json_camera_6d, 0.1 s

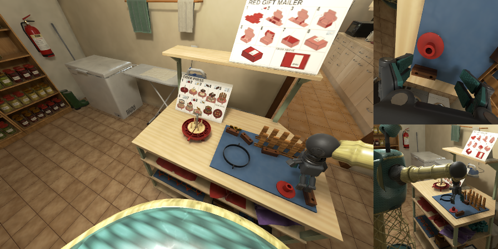R 534 250 609, 20 76 62, 37 -65 67, 102. Base. Camera 712, 0 -72 -69
{"arm": {"position": [0.534, 0.250, 0.609], "rotation": [-0.905, -0.095, 0.414, 0.373, -0.647, 0.665], "gripper": 0.102}, "base": [0.000, 0.000, 0.000]}

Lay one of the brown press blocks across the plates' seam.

{"arm": {"position": [0.572, 0.280, 0.596], "rotation": [-0.902, -0.068, 0.425, 0.365, -0.646, 0.670], "gripper": 0.102}, "base": [0.000, 0.000, 0.000]}
